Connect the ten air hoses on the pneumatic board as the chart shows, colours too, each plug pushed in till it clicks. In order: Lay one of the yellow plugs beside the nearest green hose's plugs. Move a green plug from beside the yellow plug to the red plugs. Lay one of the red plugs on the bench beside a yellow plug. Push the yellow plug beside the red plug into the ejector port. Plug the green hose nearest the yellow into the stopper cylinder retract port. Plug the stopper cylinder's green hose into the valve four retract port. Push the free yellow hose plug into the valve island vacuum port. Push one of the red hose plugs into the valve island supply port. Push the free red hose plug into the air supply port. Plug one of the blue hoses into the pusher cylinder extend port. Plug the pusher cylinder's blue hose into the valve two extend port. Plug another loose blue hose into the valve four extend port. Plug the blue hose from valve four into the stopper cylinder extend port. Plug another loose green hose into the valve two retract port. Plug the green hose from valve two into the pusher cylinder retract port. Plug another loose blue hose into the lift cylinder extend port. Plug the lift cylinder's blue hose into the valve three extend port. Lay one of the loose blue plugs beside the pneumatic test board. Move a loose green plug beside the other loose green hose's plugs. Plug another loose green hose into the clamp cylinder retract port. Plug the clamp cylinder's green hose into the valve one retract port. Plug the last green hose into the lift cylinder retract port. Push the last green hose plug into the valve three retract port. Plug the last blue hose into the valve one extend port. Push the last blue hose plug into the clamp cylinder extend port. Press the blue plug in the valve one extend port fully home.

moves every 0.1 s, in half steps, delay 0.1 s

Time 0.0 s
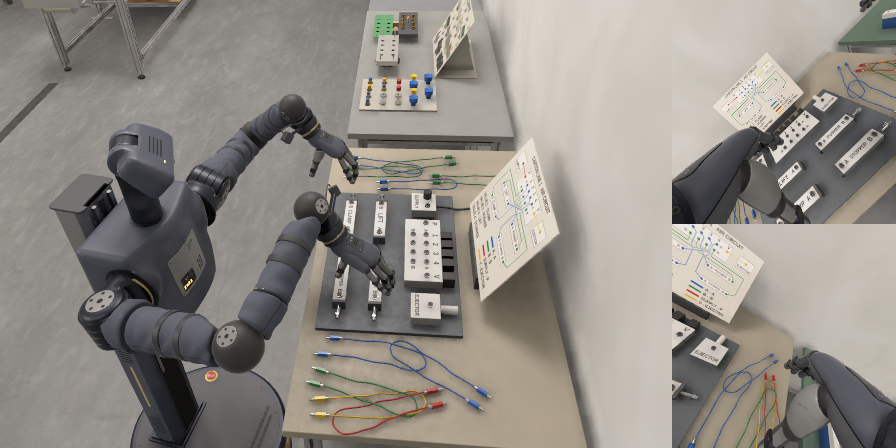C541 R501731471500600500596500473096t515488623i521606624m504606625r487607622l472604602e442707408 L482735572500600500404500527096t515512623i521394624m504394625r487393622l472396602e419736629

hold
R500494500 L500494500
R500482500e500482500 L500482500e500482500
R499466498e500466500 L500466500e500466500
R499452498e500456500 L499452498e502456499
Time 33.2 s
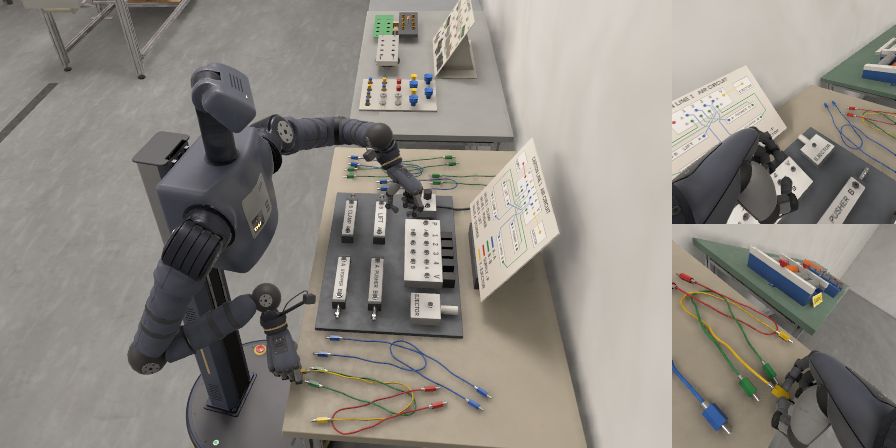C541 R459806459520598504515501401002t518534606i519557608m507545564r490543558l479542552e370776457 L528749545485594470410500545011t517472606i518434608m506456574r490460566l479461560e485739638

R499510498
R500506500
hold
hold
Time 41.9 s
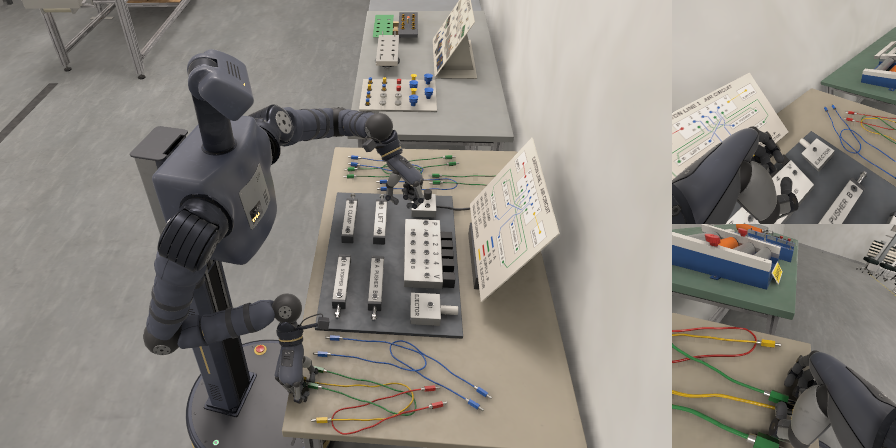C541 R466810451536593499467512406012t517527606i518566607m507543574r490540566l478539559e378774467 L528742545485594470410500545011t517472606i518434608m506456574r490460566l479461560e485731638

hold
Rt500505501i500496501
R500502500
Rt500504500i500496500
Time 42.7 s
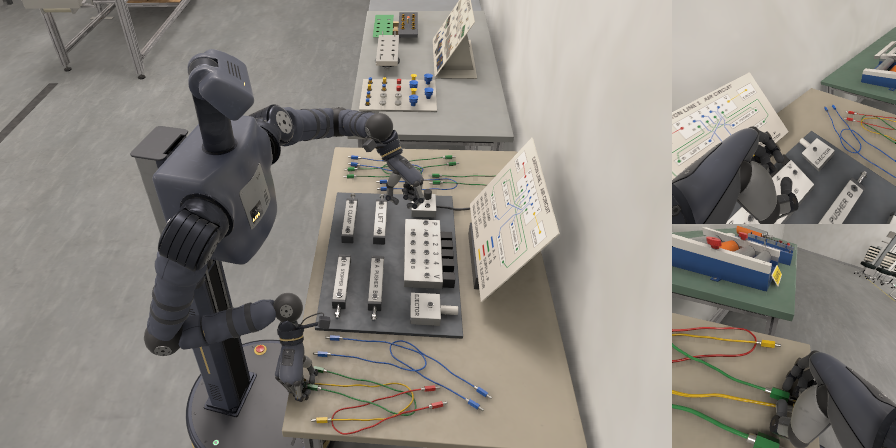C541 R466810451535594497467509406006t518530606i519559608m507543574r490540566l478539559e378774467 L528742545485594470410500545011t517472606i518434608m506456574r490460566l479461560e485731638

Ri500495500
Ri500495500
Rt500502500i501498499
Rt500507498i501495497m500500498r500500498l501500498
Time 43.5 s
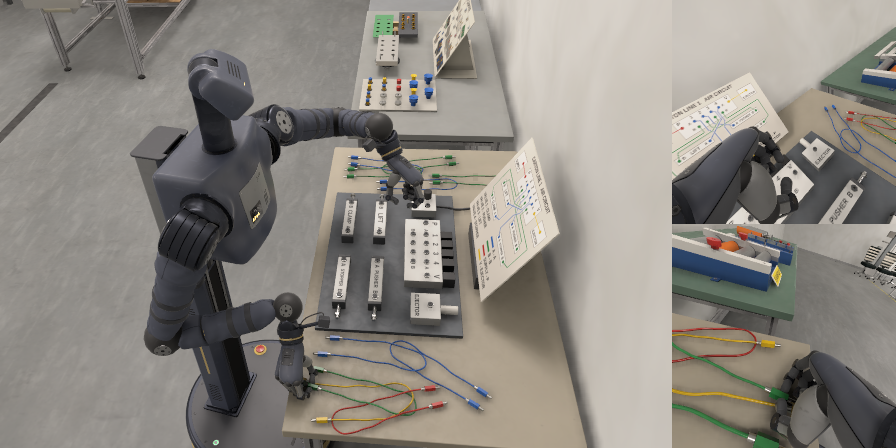C541 R466810451535594497467509406002t519532607i520555609m507543571r490540564l479539557e378774467 L528742545485594470410500545011t517472606i518434608m506456574r490460566l479461560e485731638

R500468500t500506497i498492496m500500497r500500497
R500464500t500504497i495494497m500500497r500500497l500500498
R500464500m500500497r500500497l500501498e512504496
R500472500m500500497r500501498
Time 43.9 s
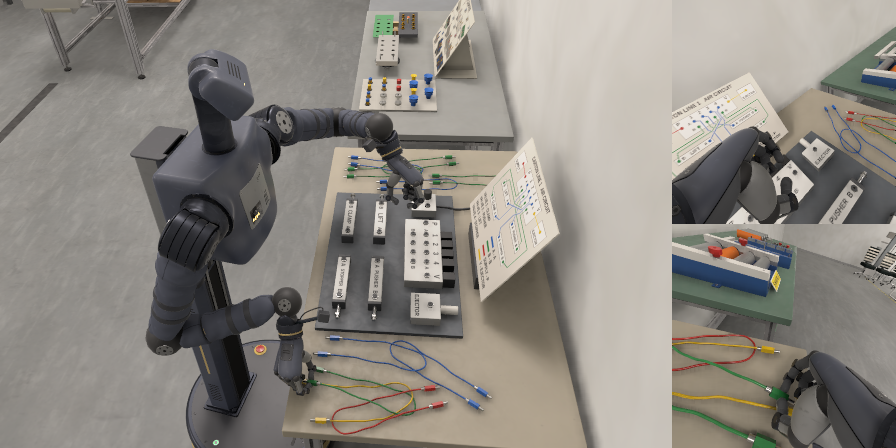C541 R466804451535594497467509406001t518533607i519555609m507544567r490540560l479539554e379774467 L528742545485594470410500545011t517472606i518434608m506456574r490460566l479461560e485731638

R502484499m500501498l500501499
hold
R500498500r499502499l500501499
hold
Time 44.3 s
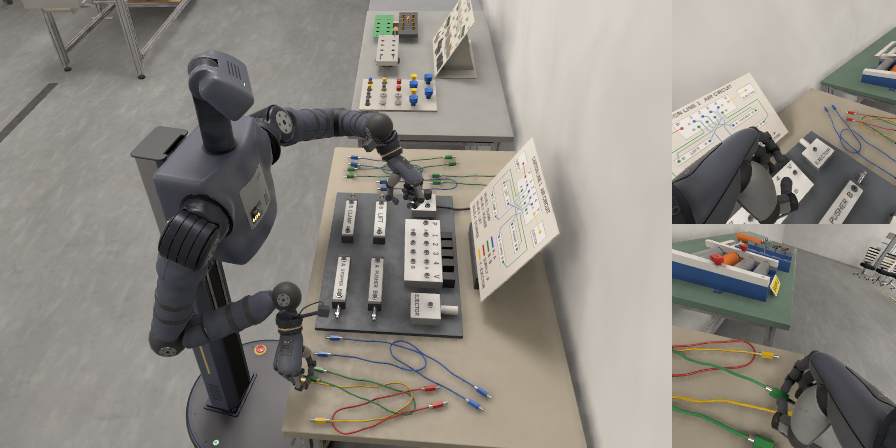C541 R466800451535594497467509406002t518533607i518555609m507544564r490540558l479540552e381775467 L528742545485594470410500545011t517472606i518434608m506456574r490460566l479461560e485731638

hold
hold
R508490487501490502500
R515478473502478503500
R526468458504466505500
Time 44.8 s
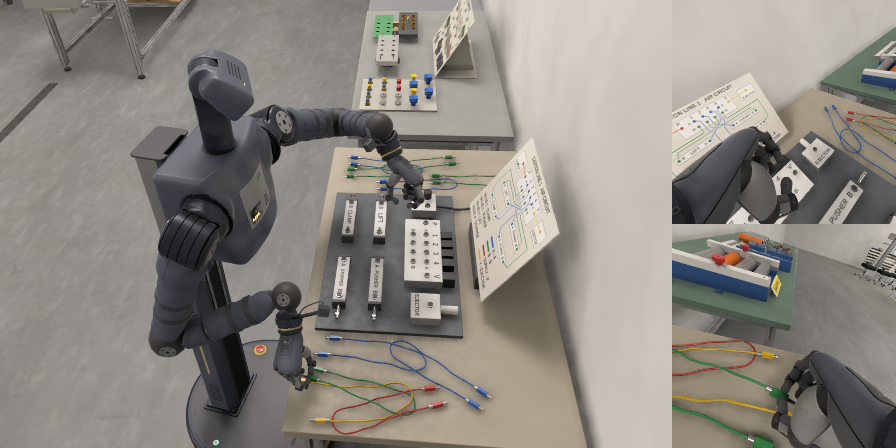C541 R466799450535594498470509405002t518533607i518555609m507544564r490542557l479541552e381775466 L528742545485594470410500545011t517472606i518434608m506456574r490460566l479461560e485731638

R533462447502456506500e518494418
R538460444502448506500e523488405
R542462446500444507500e525482403
R544464449500442507500
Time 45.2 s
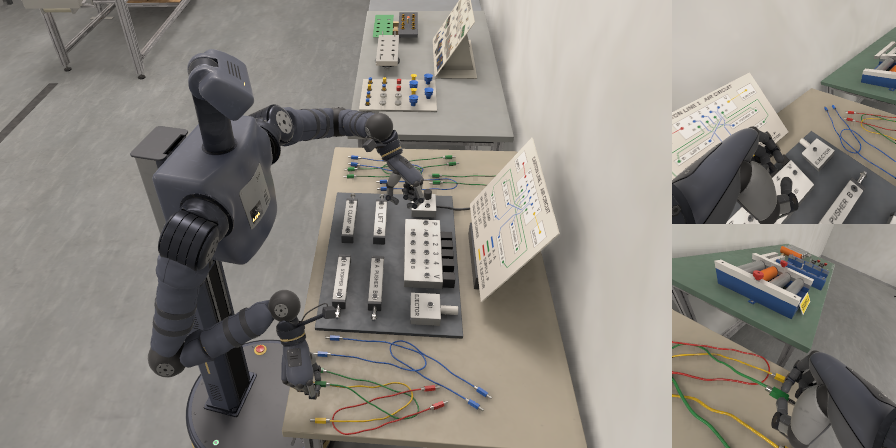C541 R473792440529595510500511401002t518533607i518555609m507544564r490542557l479541552e385774449 L528742545485594470410500545011t517472606i518434608m506456574r490460566l479461560e485731638

R546470455500442507500t500504497i502493496
R547478459499444508500t500505497i502492495m500500499r500501499
R548484464499444508500t500506496i502491494
R548488471498444507500t500507496i501490494
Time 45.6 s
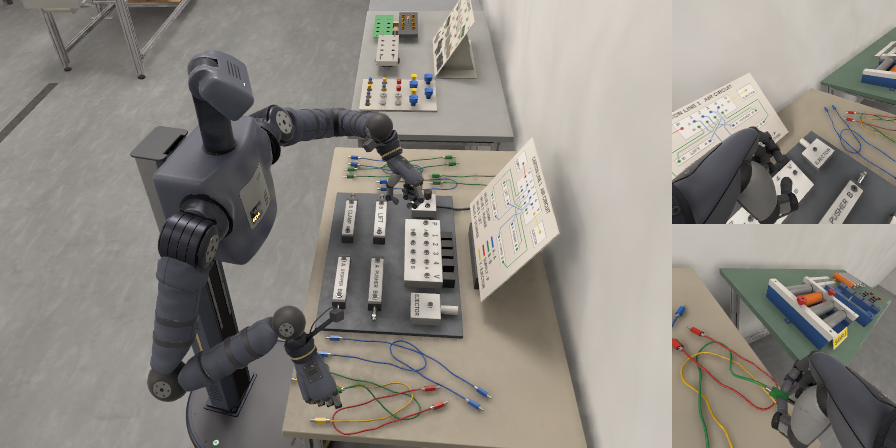C541 R483785430516597520541512410002t518533607i519555610m507545564r490542557l479541552e391768431 L528742545485594470410500545011t517472606i518434608m506456574r490460566l479461560e485731638

R548490474496444505500t500508495l500501499
R550494477496442505500i502489493m500501499r500500499
R551498481495442506500
R551502484494444505500
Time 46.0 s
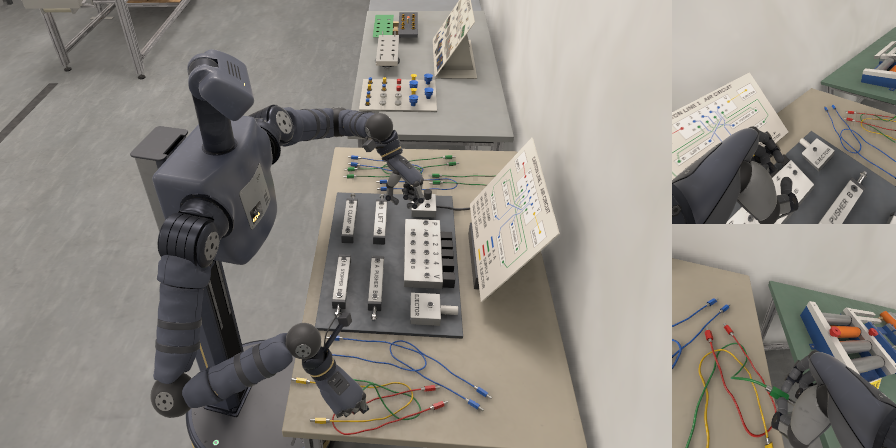C541 R491783425503598521571513431002t518533607i518555609m507544563r490543557l478542551e399761417 L528742545485594470410500544011t517472606i518434608m506456574r490460566l479461560e485731638

R552504486495444504500t501509495
R552506488495444504500
R551508491492444503500
R551510494491444502500t504509494i495490493
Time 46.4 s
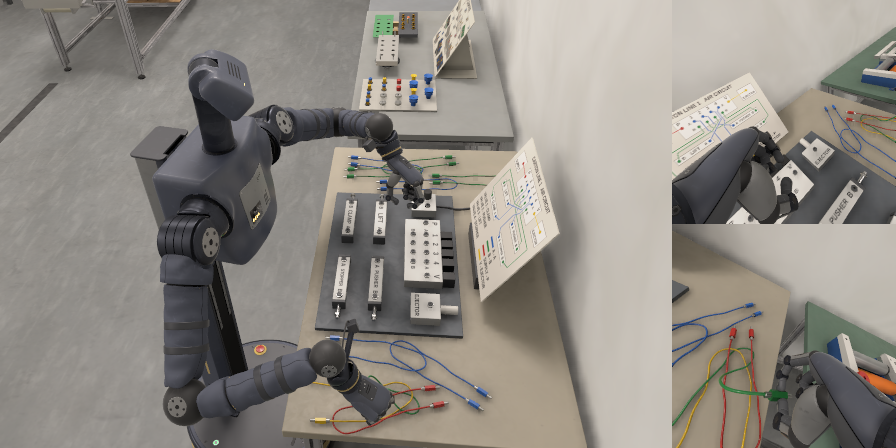C541 R504783421490598515595514471001t516533608i526553609m507545563r490543556l478542551e409755410 L528742545485594470410500544011t517472606i518434608m506456574r490460566l479461560e485731638

R552512496493442500500
R553514497493442500500
R553516497492444499500i501489494
R556518500493444498500
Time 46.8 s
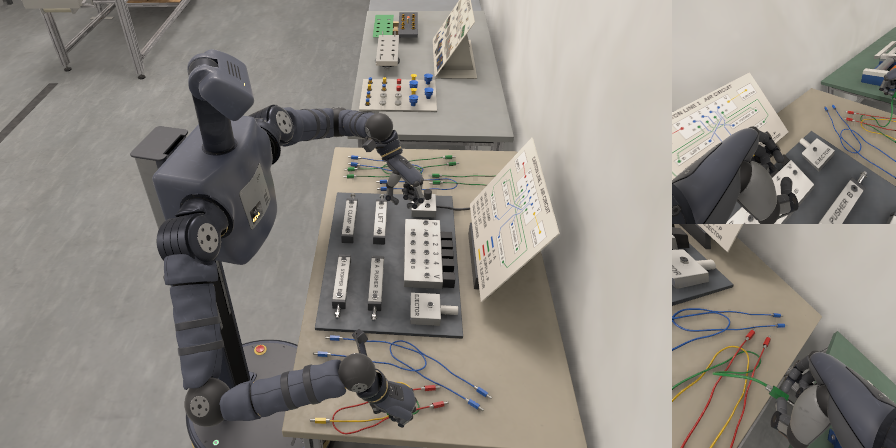C541 R513786419484599505599515508002t519533608i519555609m507545563r490543556l478542551e422751408 L528742545485594470410500544011t517472606i518434608m506456574r490460566l479461560e485731638

R557522502492442496500
R561524504492442496500
R562528506492444496500
R567534509491444494500
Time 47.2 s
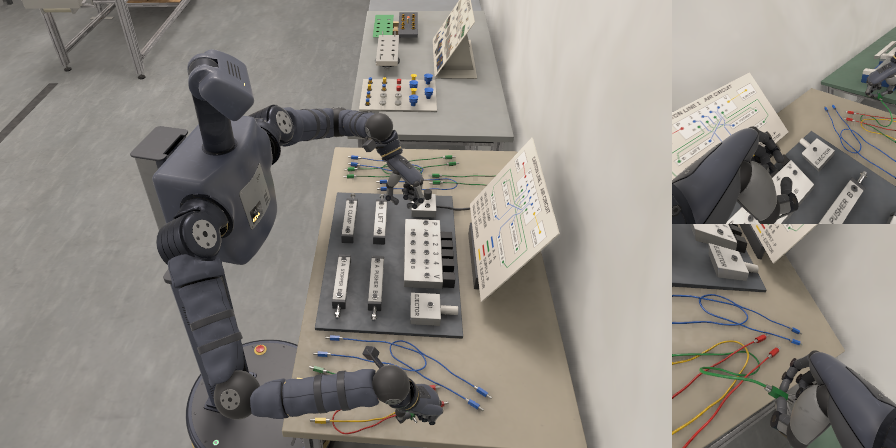C541 R527791419487599491584516552002t519533607i521555610m507545563r490543556l478542551e437749411 L528742545485594470410500544011t517472606i518434608m506456574r490460566l479461560e485731638

R570540512492444493500
R565546513494452495500
R556550510496462495500
R536546508498476497500
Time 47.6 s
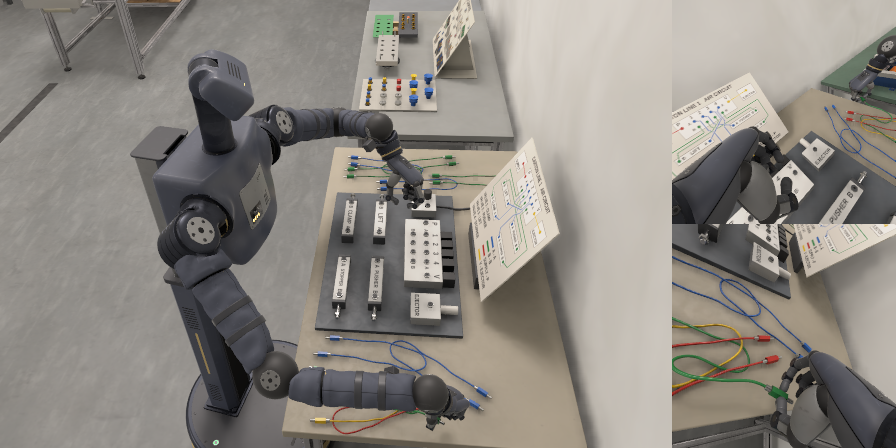C541 R543799421495598483558517580002t519533607i521555610m507545563r490543556l478542551e456744420 L528742545485594470410500544011t517472606i518434608m506456574r490460566l479461560e485731638

R519536505498488497500
R507520502
Rt501507495i499490493
Rt500505497i499492495
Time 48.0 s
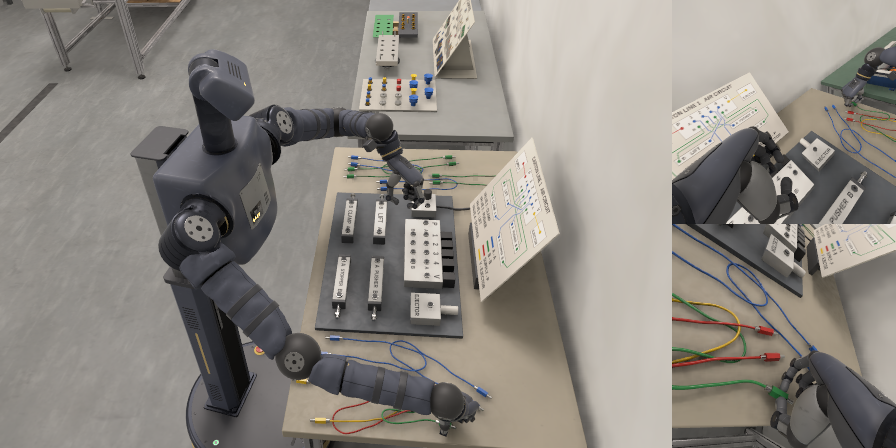C541 R548807422499598481548517586002t519533607i521555610m507545563r490543556l478542551e465741427 L529742545485594470410500545011t517472606i518434608m506456574r490460566l479461560e485731638

Rt500504497i500494496
Rm500499501r500500501l500499501
R500500500
hold
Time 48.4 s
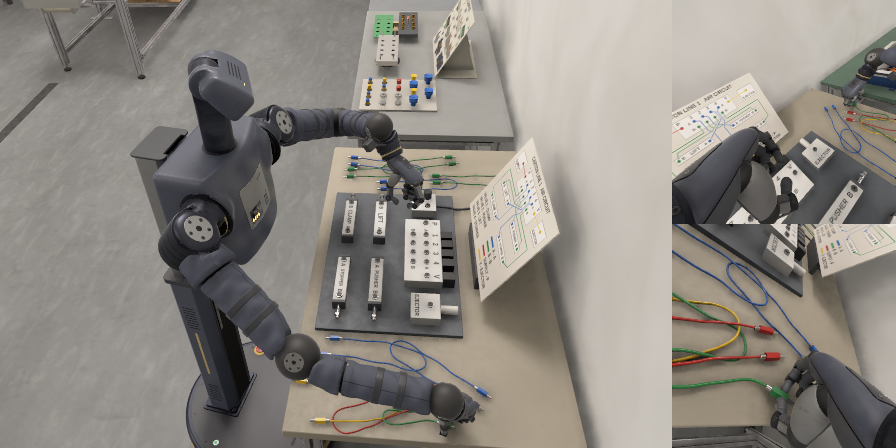C541 R548807422499598481548517586002t519533607i518555609m507545563r490543556l478542551e465741427 L528742545485594470410500545011t517472606i518434608m506456574r490460566l479461560e485731638

hold
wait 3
R500504500
R500506500t500503498i501495497m500500501
R500504500t500501499i500498499m500500501
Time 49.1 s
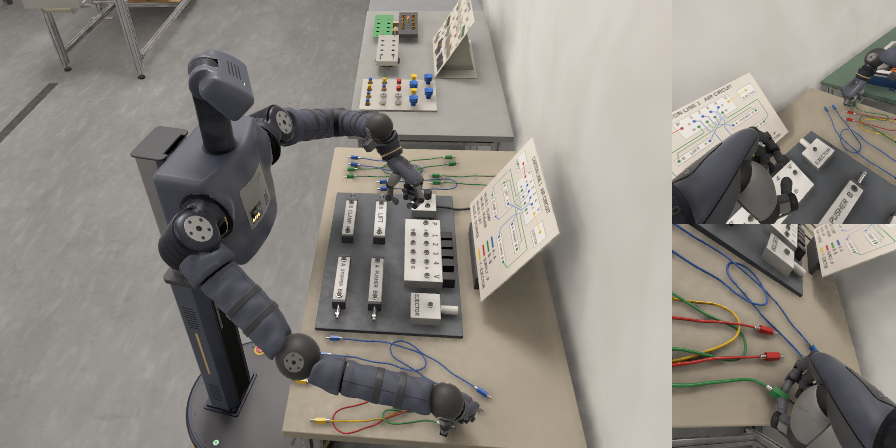C541 R548807422499598481548517586002t519533607i518555609m507544563r490543557l478541552e465741427 L528742545485594470410500545011t517472606i518434608m506456574r490460566l479461560e485731638

R500502500t500499500i500501500m500500499
Rt500498500i500502500m500500499
Rt500496500i500503500
Rt500495501i499504499
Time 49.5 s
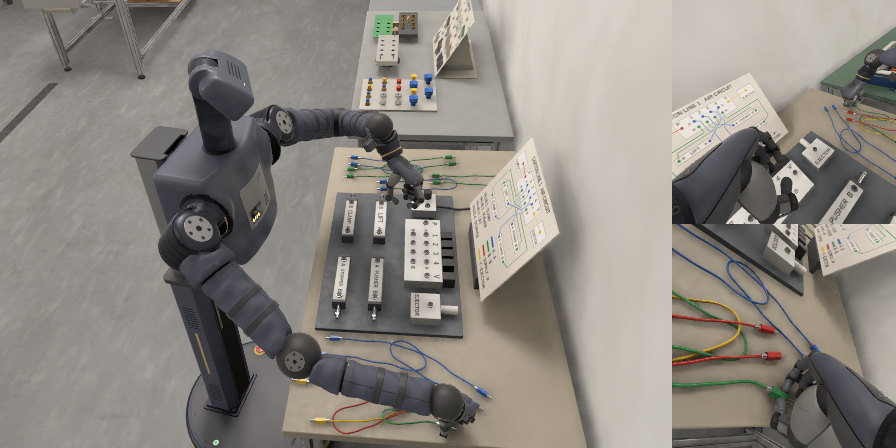C541 R548808422499598481548517586003t519532607i518556610m507544563r490543557l478541552e465741427 L528742545485594470410500545011t517472606i518434608m506456574r490460566l479461560e485731638

Rt499492500i499510498m500499505r500500503l500500501
Rt498494500i499508499m500500506r500500504l501498506
Rt499499499m499500507r500500504l501498505
Rt499503499i500501500m499500506r500498505l500500502
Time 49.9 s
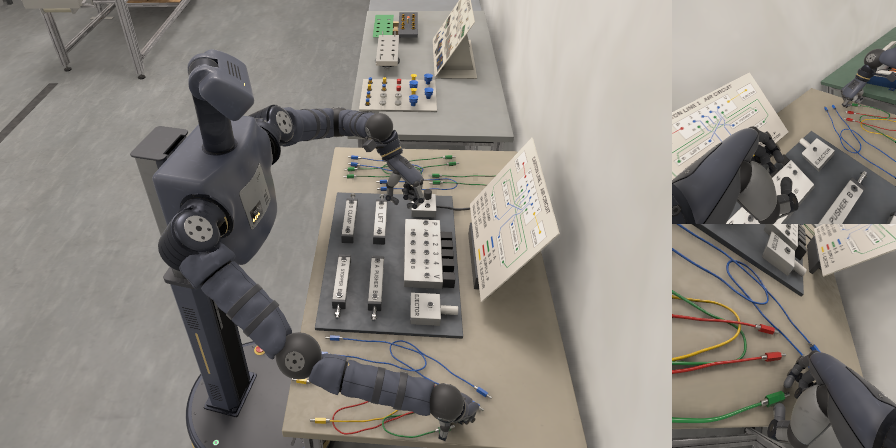C541 R548808422499598481548517586016t518524608i517566608m507544567r490542559l478540554e465741427 L528742545485594470410500545011t517472606i518434608m506456574r490460566l479461560e485731638

R500498500l500500502
R500484500m500500503r500498503l501499502
R500464500t500501500r500500502l501499503
R499440508500494500500
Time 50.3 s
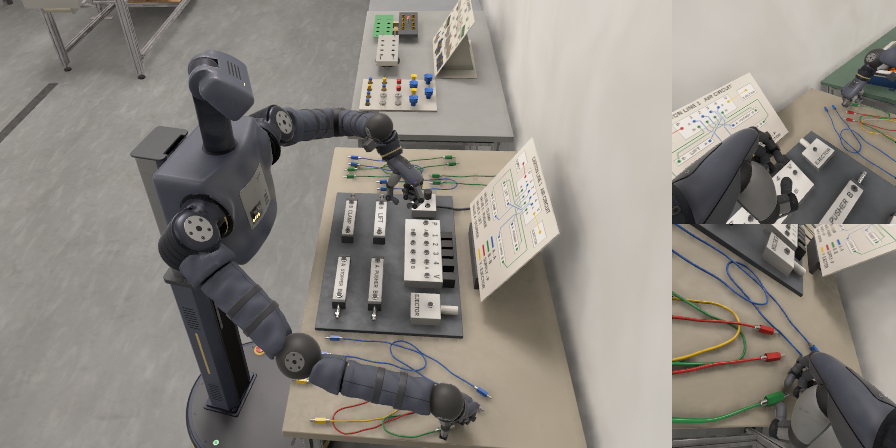C541 R548807422499598481548517586014t517526607i517567608m506543573r490540565l478539558e465741427 L529742545485594470410500545011t517472606i518434608m506456574r490460566l479461560e485731638

R495426524499484498500r500500501
R492442552499466496500
R488468577500450493500
R488482590500444493500
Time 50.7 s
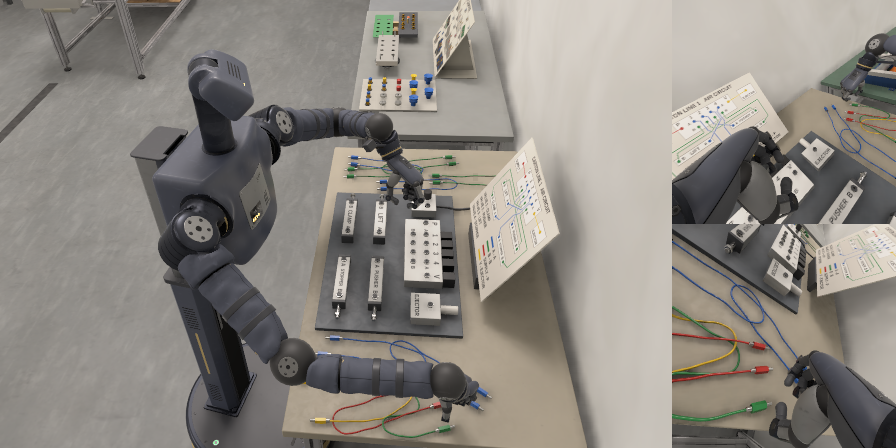C541 R548794428504598480537517591013t517527607i517567608m506544574r490540566l479539559e463741423 L528742545485594470410500545011t517472606i518434608m506456574r490460566l479461560e485731638

R487492588500444493500
R489518571501454494500
R492544552502466496500
R496554528502482499500
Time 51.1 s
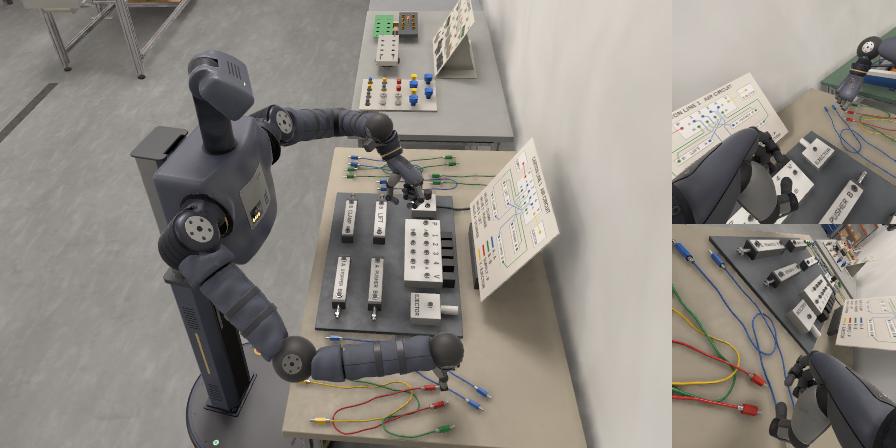C541 R545793446517597484500517599013t517527607i517567608m506544574r490540566l479539559e464744427 L528742545485594470410500545011t517472606i518434608m506456574r490460566l479461560e485731638

R498546511502494499500
R498526501
R499508498
R502500499500500500500
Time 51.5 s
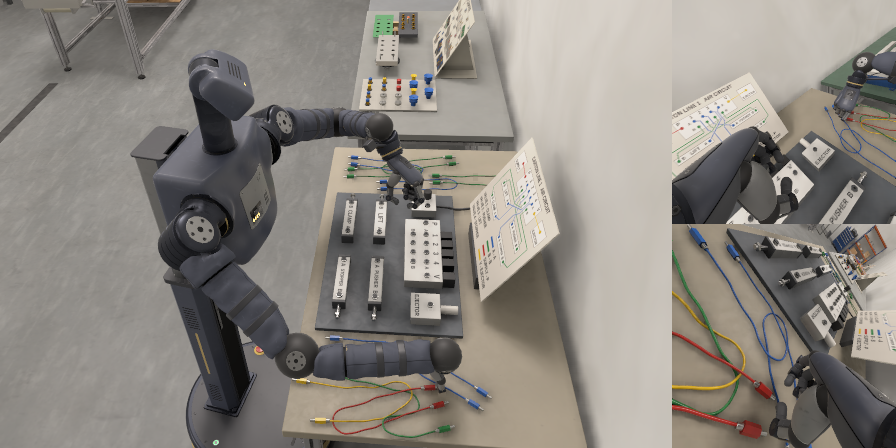C541 R545802450519597486491516598013t517527607i517567608m506544574r490540566l479539559e464746431 L529742545485594470410500545011t517472606i518434608m506456574r490460566l479461560e485731638

hold
hold
hold
hold
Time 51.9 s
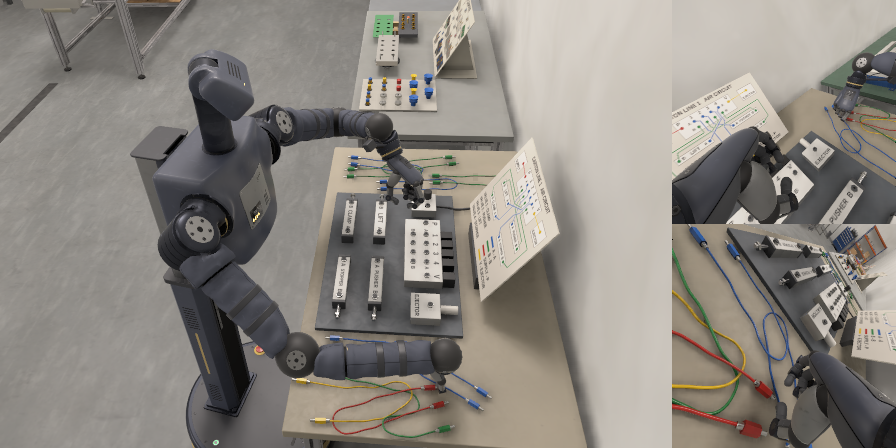C541 R545802450519597486491516598013t517527607i517567608m506544574r490540566l479539559e464746431 L529742545485594470410500545011t517472606i518434608m506456574r490460566l479461560e485731638

hold
hold
R499498498
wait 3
R487516500
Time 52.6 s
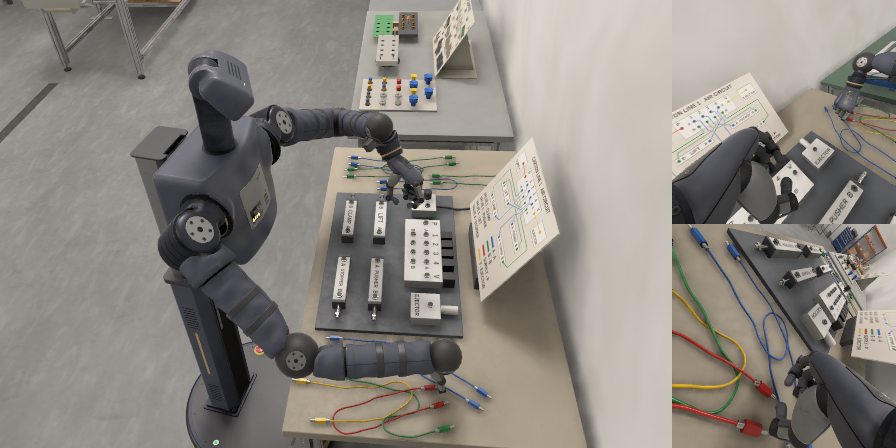C541 R545802450519597486491516598013t517527607i517567608m506544574r490540566l479539559e464746431 L528742545485594470410500545011t517472606i518434608m506456574r490460566l479461560e485731638

R476530498
R480534497
R493528498
R500520500508500501500
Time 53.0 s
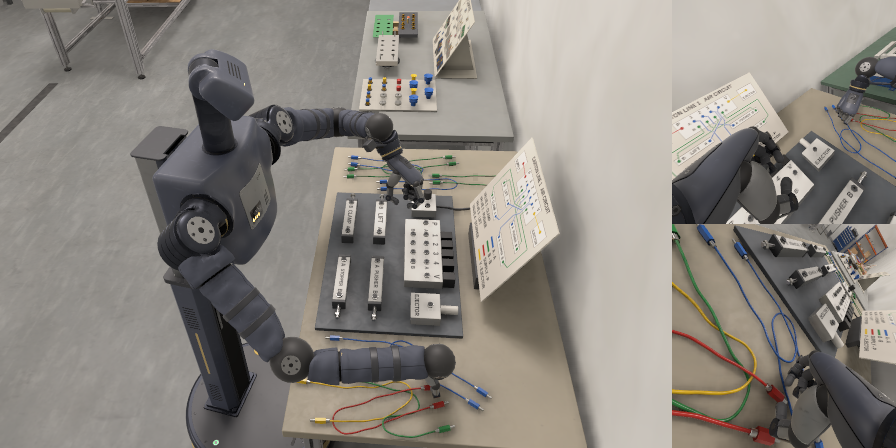C541 R542807449519597486491516598013t517527607i517567608m506544574r490540566l479539559e461749430 L528742545485594470410500545011t517472606i518434608m506456574r490460566l479461560e485731638

R501510502514500502500
R500504500510500500500
hold
hold
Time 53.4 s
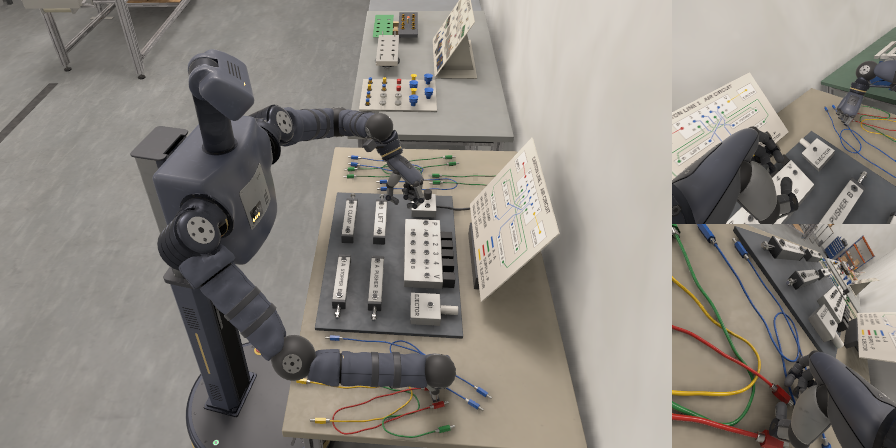C541 R542810450518598493491509599013t517527607i518566607m506544574r490540566l479539559e462749431 L528742545485594470410500545011t517472606i518434608m506456574r490460566l479461560e485731638

Rt500504499i500496500
Rt500505499i500495500
Rt500504500
Rt500502500i500495500
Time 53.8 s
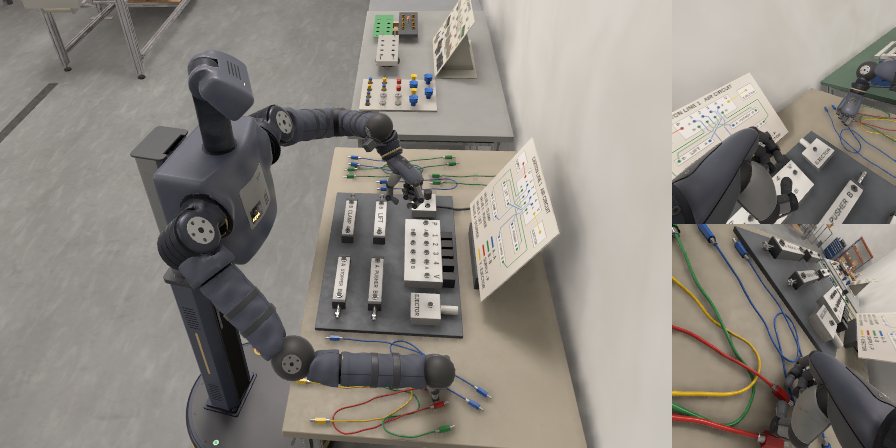C541 R542810450518598493491509599010t517529606i517565608m506544574r490540566l479539559e462749431 L528742545485594470410500545011t517472606i518434608m506456574r490460566l479461560e485731638

Rt500502500i500495500
hold
Rt500503500i500495500
Rt500503500i500495500
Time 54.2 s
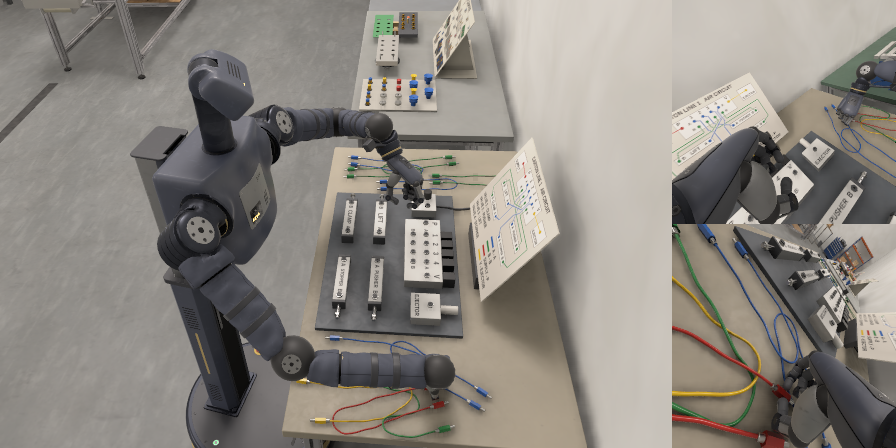C541 R542810450518598493491509599004t517533606i518559608m506544574r490540566l479539559e462749431 L528742545485594470410500545011t517472606i518434608m506456574r490460566l479461560e485731638

Rt501501499i501497499r500500499
Rt501505497i501494497m500500497r500500497l500501498
Rt501506497i501493496l501500497
R500494500m500500497r500500497l501500497
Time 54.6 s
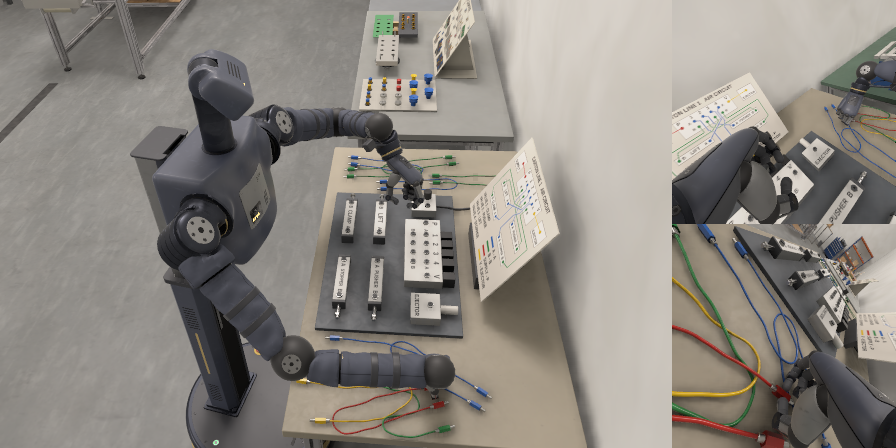C541 R542810450518598493491509599002t518533606i518558608m506544573r490540565l479539559e462749431 L528742545485594470410500545011t517472606i518434608m506456574r490460566l479461560e485731638

R500484500t500507497m500500497r500500497l501500498
R500474500t501508496i502492496m500500497r500500497l500500498
R500464500501498502500t501509496m500500497r500500497l500500498
R500462500i502491495m500500497r500500497l500501498
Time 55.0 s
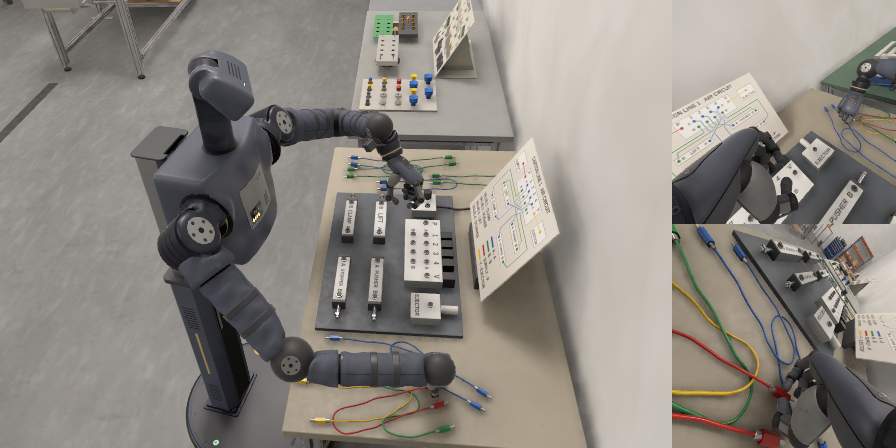C541 R541808449518598493492509599002t517534606i518557608m506544569r490540562l479539556e461749430 L528742545485594470410500545011t517472606i518434608m506456574r490460566l479461560e485731638

R500466500500500500500
R500478500m500500497r500501498l500501498
R500488500
hold
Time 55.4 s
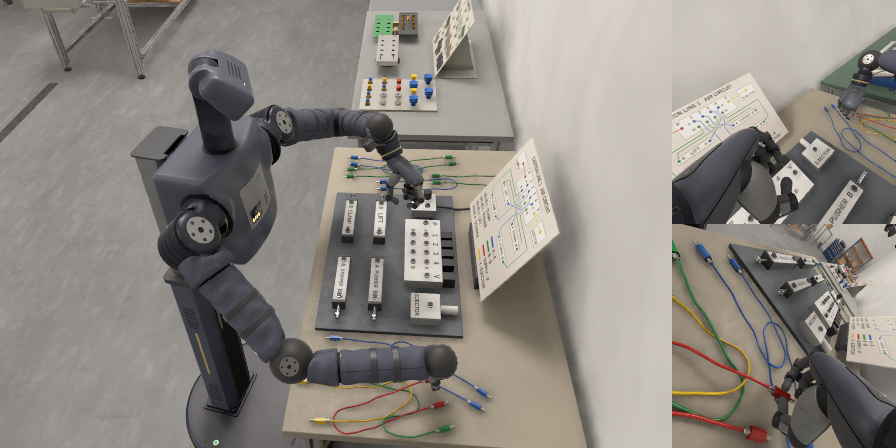C541 R541800449518598493491509599001t518534607i519557608m506544566r490540558l479540553e461748428 L528742545485594470410500545011t517472606i518434608m506456574r490460566l479461560e485731638

Rm500501498r499501498l500501499
hold
hold
R492492499501510502500t501509495r500502499
R483482498501524502500
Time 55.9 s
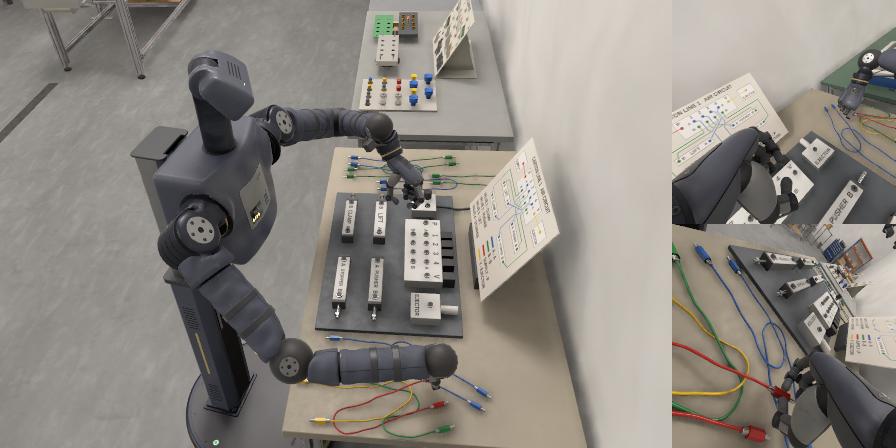C541 R541799450518598493492508599002t518534607i519557608m506545563r490542556l478541551e461747428 L528742545485594470410500545011t517472606i518434608m506456574r490460566l479461560e485731638

R474474495502538503500e453516468
R466466495501548504500
R461464495502554506500
R458464494504558505500
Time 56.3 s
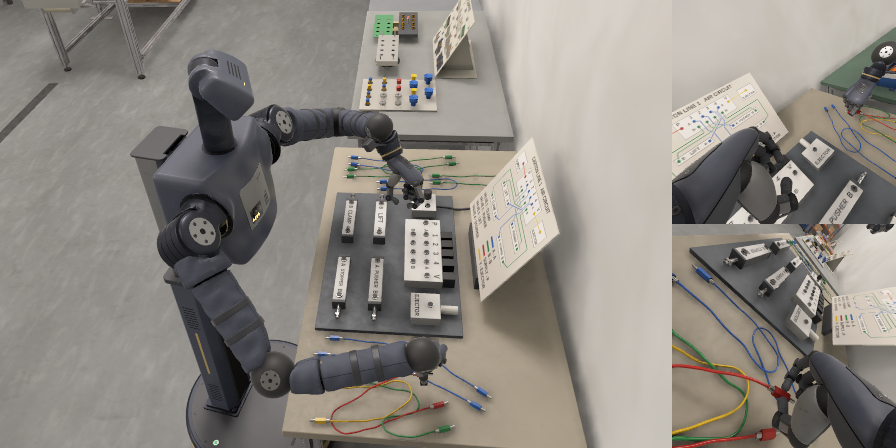C541 R535793449512599489522508597002t518534606i519557608m506545563r490543556l478541551e452751422 L528742545485594470410500545011t517472606i518434608m506456574r490460566l479461560e485731638

R458466494504558505500
R456470495505558504500
R455474494505560504500
R455476494505560504500
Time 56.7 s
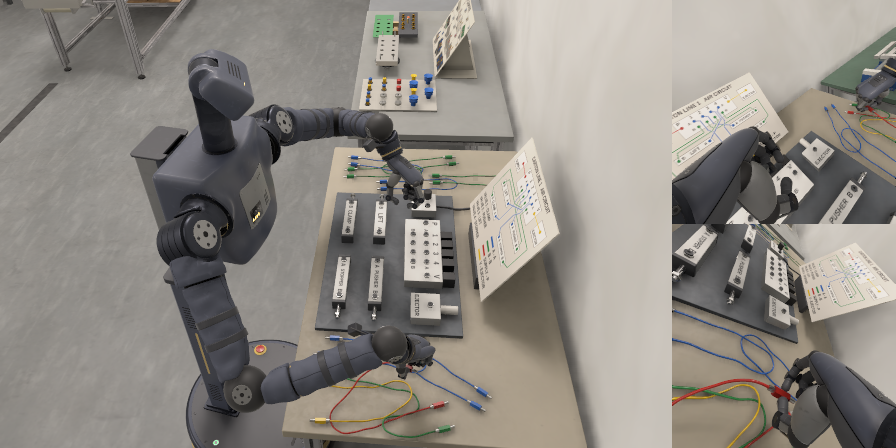C541 R525786447505599489561506579002t518534606i519557608m506545563r490543556l478541551e438754417 L528742545484594470410500545011t517472606i518434608m506456574r490460566l479461560e485731638

R454480492505560504500
R452484494505560504500
R452490494504558502500e448522507
R452494494506558501500
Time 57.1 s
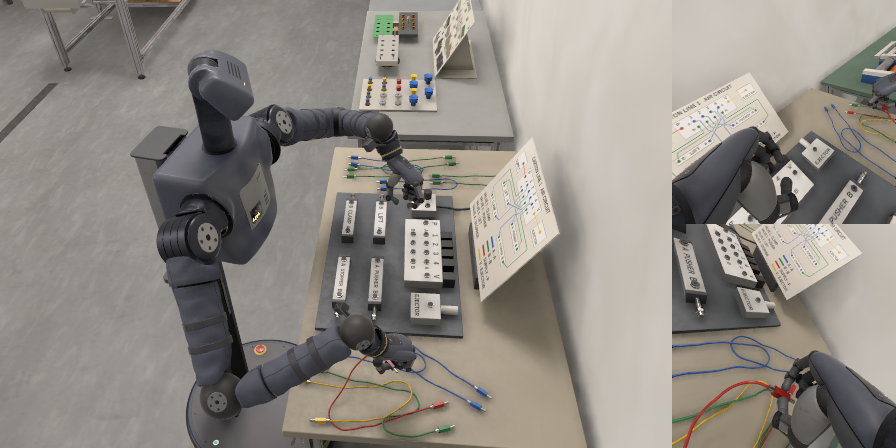C541 R515782446498600492589505545002t518534606i519557608m506545563r490543556l478541551e425757414 L528742545485594470410500545011t517472606i518434608m506456574r490460566l479461560e485731638

R452496494506560501500
R451498492506560501500
R452504494506560501500
R452508494504560499500
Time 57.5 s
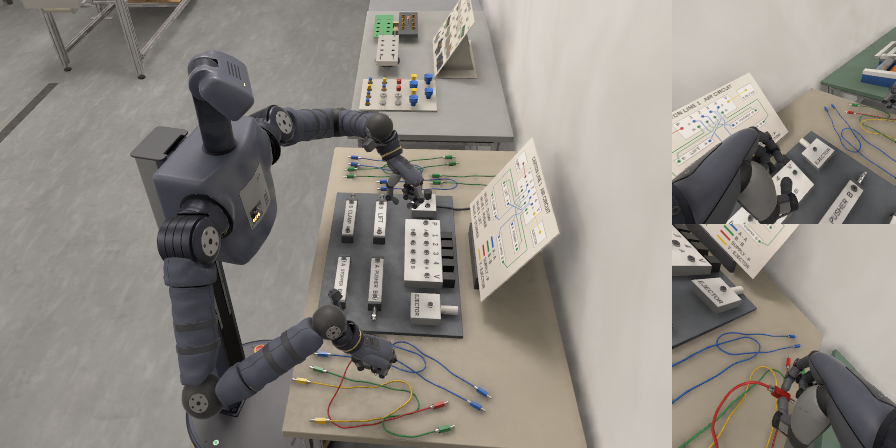C541 R504781444496600498600504502002t518534606i519557608m506545563r490543556l478541551e414762418 L528742545485594470410500545011t517472606i518434608m506456574r490460566l479461560e485731638

R452510494504558499500
R451512492504558499500
R452516494503558498500
R451518495503560498500
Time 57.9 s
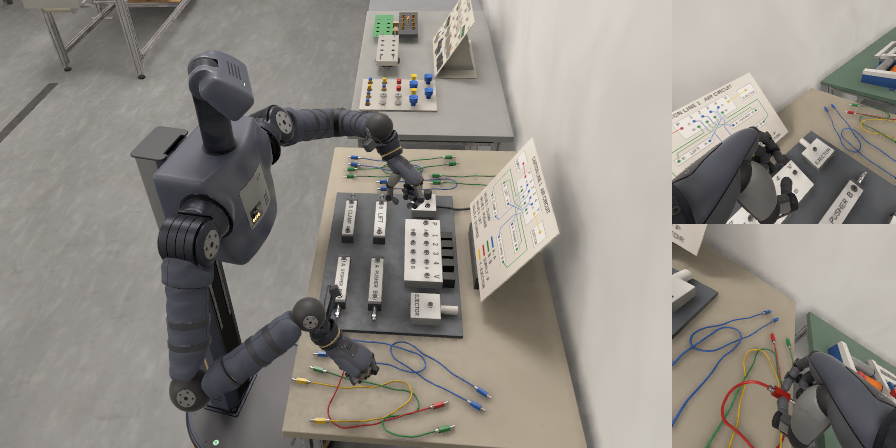C541 R494783443499600503591503458002t518534606i519557608m506545563r490543556l478541551e404768425 L528742545485594470410500545011t517472606i518434608m506456574r490460566l479461560e485731638

R451520495503560498500
R449524496502558499500
R448528497502558499500
R445532497500560497500
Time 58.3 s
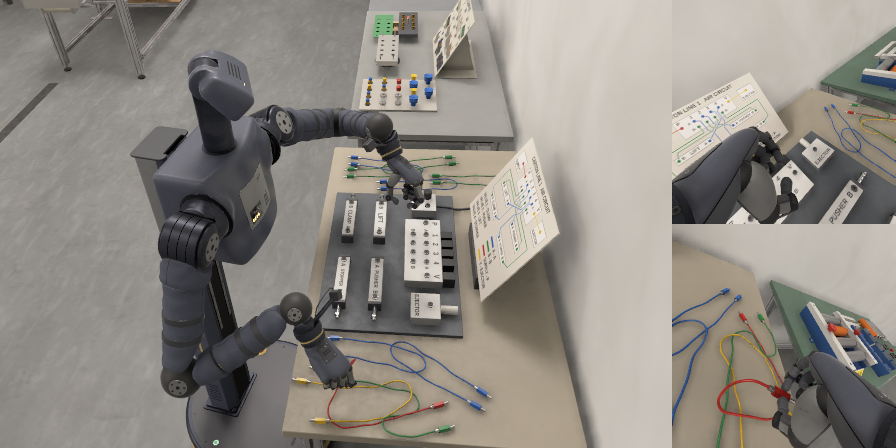C541 R483787441503600505564502423002t518534606i519557608m506545563r490543556l478541551e396772437 L528742545485594470410500545011t517472606i518434608m506456574r490460566l479461560e485731638

R442540499500560497500
R438550502499558496500
R440562503499550496500
R444568505500540497500e446490548
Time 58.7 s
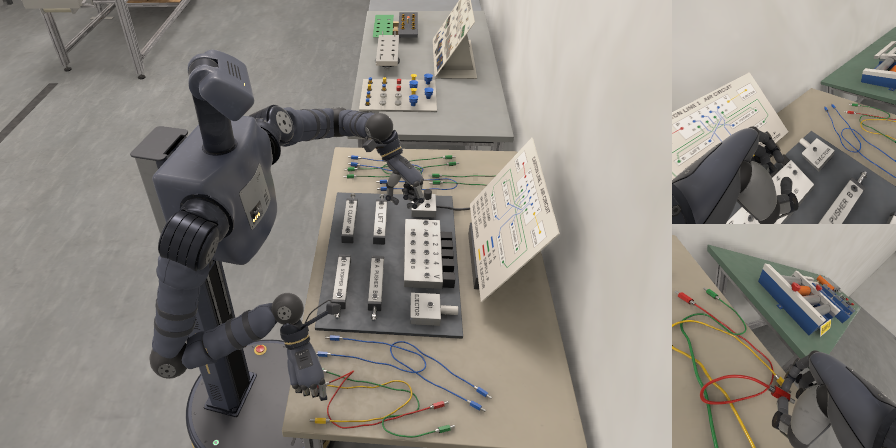C541 R470797441509600503525500403002t518534606i519557608m506545563r490543556l478541551e385775451 L528742545485594470410500545011t517472606i518434608m506456574r490460566l479461560e485731638

R458560504500526500500e460488530
R477546503500512500500e475490517
R488526501500504500500e488494507
R496508501
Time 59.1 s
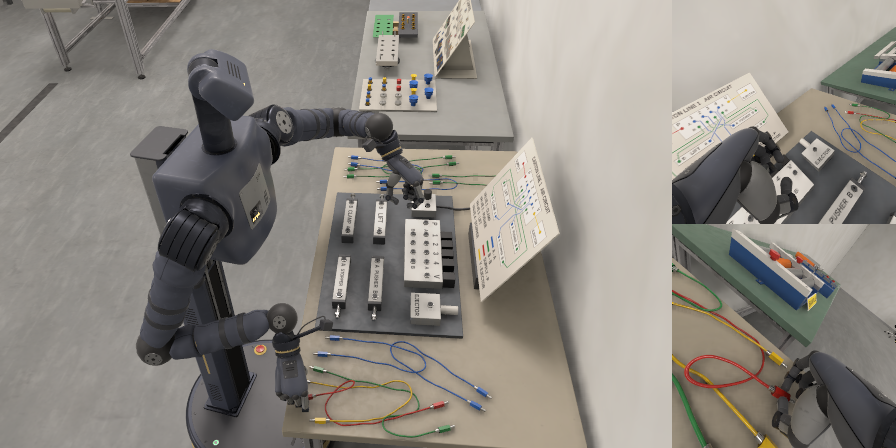C541 R463808441510599501509500400002t518534606i519557608m506545563r490543556l478541551e376772459 L528742545485594470410500545011t517472606i518434608m506456574r490460566l479461560e485731638

hold
hold
hold
R500504500 L496502478497504500500
R500508500t501507497i501493497 L494504452495508496500
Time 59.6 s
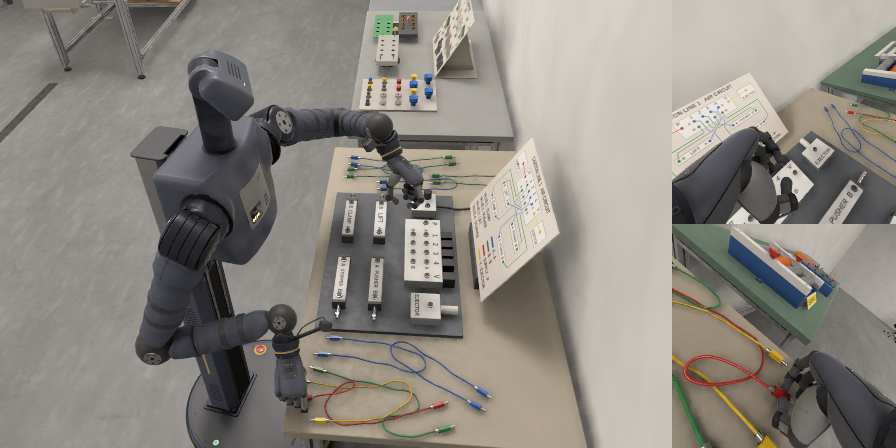C541 R463808442510599501509500400002t518534606i519557608m506545563r490543556l478541551e375772459 L528742545485594469411500545011t517472606i518434608m506456574r490460566l479461560e485731638

Rt500502499i500498499 L490506424494512495500
R502500499t500499500i500501500 L487508404492514493500
R502486499t500498500i500502500 L486510390490516493500
R502470499t500496500i500503499 L486510382488518491500
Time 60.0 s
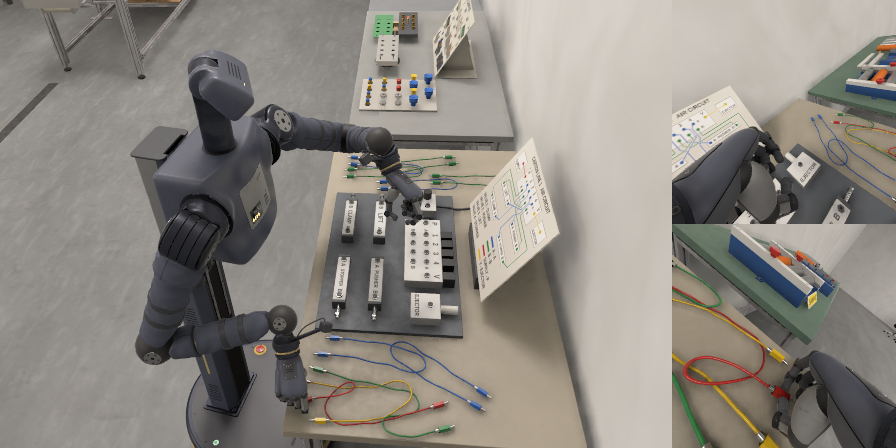C541 R463809442510599501509500400003t518533606i519558608m506545563r490543556l478541551e375772459 L526744527485593466415506553011t517472606i518434608m506456574r490460566l479461560e492739627

R500446497t500495500i500504500 L484510379488518491500
R503432488504504499500t500495501i499507500m500499505r500498504l500499502e526510491 L484510379488518494500
R517448457514510495500t499497500i498506500m500499506r500499503l501498505e539512483 L485510381488520494500
R530478430522514493500m500500507r500498507l500499504e544512479 L486510382487518492500
